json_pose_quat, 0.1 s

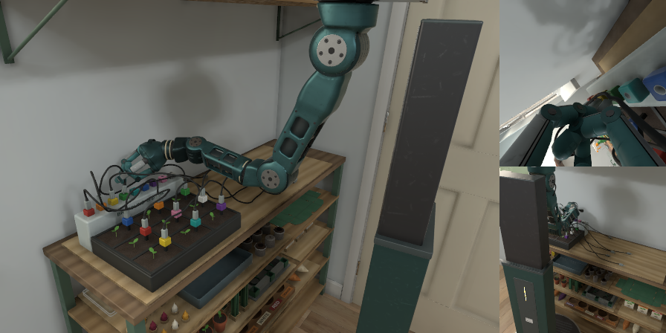R 645 133 1018, 50 72 -49, -83 24 -50, 11, tips 0 12 138, -18 -11 98, -7 4 148. Base. Camera -101 779 1476, 41 -82 -41, -89 -46 3
{"arm": {"position": [0.645, 0.133, 1.018], "rotation": [0.498, -0.612, 0.609, 0.088], "gripper": 0.011, "thumb": [0.000, 0.012, 0.138], "index": [-0.018, -0.011, 0.098], "middle": [-0.007, 0.004, 0.148]}, "base": [0.000, 0.000, 0.000]}

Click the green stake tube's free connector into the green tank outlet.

{"arm": {"position": [0.634, 0.134, 1.015], "rotation": [0.493, -0.614, 0.609, 0.095], "gripper": 0.020, "thumb": [0.000, 0.022, 0.128], "index": [-0.018, -0.010, 0.099], "middle": [0.009, -0.006, 0.135]}}
